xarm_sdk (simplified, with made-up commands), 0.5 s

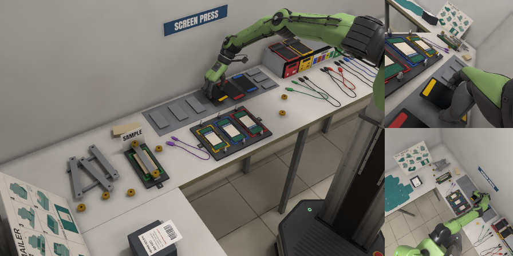R 105 -699 46, 1 1 -100, 99 -12 1, 57, tips 15 11 124, 24 83 126, 6 83 125, -10 40 63. Base. Camera 1130 159 1128, -51 -50 -70, -69 72 -1
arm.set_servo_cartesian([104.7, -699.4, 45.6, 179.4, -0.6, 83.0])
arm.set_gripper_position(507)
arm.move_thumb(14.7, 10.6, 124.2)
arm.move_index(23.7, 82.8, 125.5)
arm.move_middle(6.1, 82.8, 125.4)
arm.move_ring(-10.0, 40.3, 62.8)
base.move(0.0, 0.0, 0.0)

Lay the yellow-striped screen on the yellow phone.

arm.set_servo_cartesian([187.7, -664.2, 60.1, 182.2, -6.7, 84.2])
arm.set_gripper_position(375)
arm.move_thumb(14.9, 13.2, 124.2)
arm.move_index(23.6, 81.2, 125.5)
arm.move_middle(6.1, 81.3, 125.3)
arm.move_ring(-10.0, 40.3, 63.2)
